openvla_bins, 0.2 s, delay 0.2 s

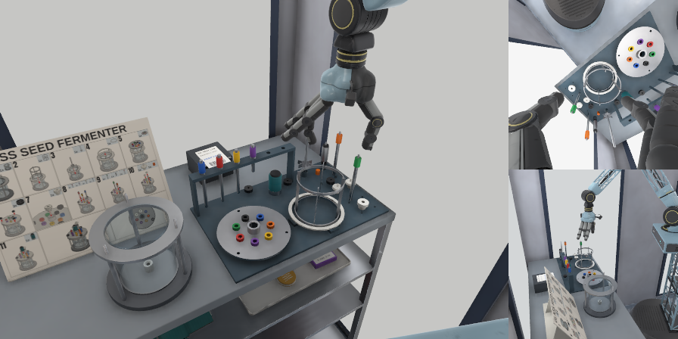R 200 -72 813, 1 82 57, -98 -11 18, 104, tips 0 -65 176, 30 122 159, 0 62 178, -30 122 159. Camera 690, -1 -82 -58

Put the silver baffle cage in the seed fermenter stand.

124 140 141 128 129 129 174 128 128 128 128 127 129 128 128 128 128 127 129
